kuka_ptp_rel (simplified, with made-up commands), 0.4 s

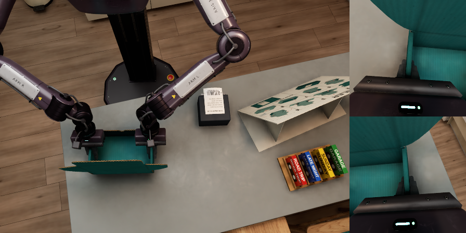R joints 52 36 -86 90 -33 -50 113, 549 -118 33, 54 0 -84, 0 -100 0, 9. L joints 60 35 -97 89 -35 -47 123, 550 112 33, 54 0 -84, 0 -100 0, 9. Torso joints 820. Base. Camera 749 193 1075, -32 1 -95, 2 100 0

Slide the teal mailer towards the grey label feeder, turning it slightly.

R: PTP_REL {A1 0.01, A2 0.01, A3 -0.01, A4 -0.16, A5 0.06, A6 0.20, A7 -0.08}
R: GRIP(6.4)
L: PTP_REL {A1 -0.01, A2 -0.20, A3 0.05, A4 -0.24, A5 -0.11, A6 0.04, A7 0.01}
L: GRIP(6.4)
SET_base({forward -30.7, left 107.6, turn_left -8.55})
